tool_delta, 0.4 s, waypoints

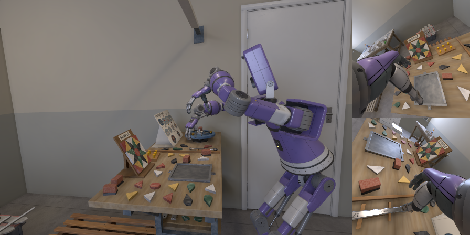R 100 370 1477, 0 100 0, -70 0 -71, 52, tips 15 13 125, 24 80 126, 6 80 125, -10 40 66. L 121 137 1157, 0 100 0, 99 0 14, 96, tips 15 12 123, 21 -106 124, 4 -106 125, -13 -107 122. Base. Camera 480, -1 15 99, 100 5 0

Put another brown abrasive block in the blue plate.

R581501524499500430501t500500500i500500500m500500500r500500500 B500500500
